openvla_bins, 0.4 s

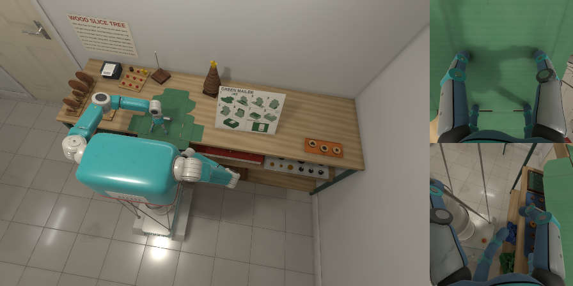R -327 109 1507, -78 17 60, 43 -55 71, 126, tips 0 -98 106, 46 0 123, 0 85 116, 7 0 111. L -371 -119 1558, -4 45 89, 59 73 -34, 126, tips 0 73 123, 73 0 123, 0 -73 123, -73 0 123. Base. Camera 2176, 5 -44 -90

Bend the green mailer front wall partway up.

128 128 128 128 128 128 255 128 128 128 128 128 128 128 128 128 128 128 128 127 131 135 128 128 128 255 128 128 128 128 128 128 128 128 128 128 128 128 128 128 128
